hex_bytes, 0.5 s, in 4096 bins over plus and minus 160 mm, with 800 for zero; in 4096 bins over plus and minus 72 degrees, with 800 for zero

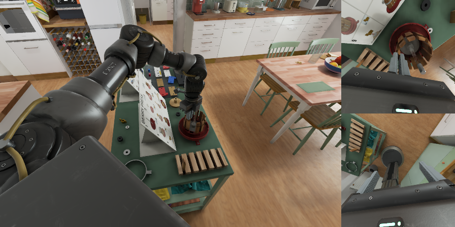R 338 241 -2, 0 100 0, 78 0 -62, 110. L 98 572 522, 0 100 0, 77 0 64, 5. Base. Head 38 46. Camera 735, 0 73 69, 100 0 0

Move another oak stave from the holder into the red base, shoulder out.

8008008008008008000007F57E483B800800800FFE800800800800800
